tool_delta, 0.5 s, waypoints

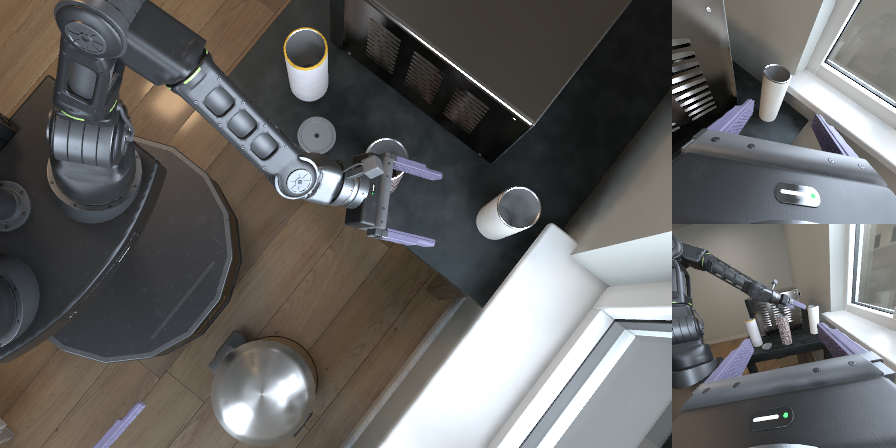R -245 1193 -184, 65 7 76, 76 -3 -65, 110. L 156 1263 167, 83 54 -14, -13 -5 -99, 100. Camera 1507, 0 99 11, 100 0 0

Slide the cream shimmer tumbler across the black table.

R500500499500500500500 L496503536515497495500
